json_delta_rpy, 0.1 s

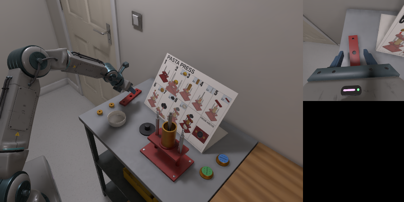R 657 378 929, 55 23 -80, 38 -92 0, 63. Camera 240 -465 1641, 43 63 -65, 84 -55 2

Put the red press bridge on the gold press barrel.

{"arm": {"position": {"x": 1.4, "y": 0.3, "z": -4.1}}}
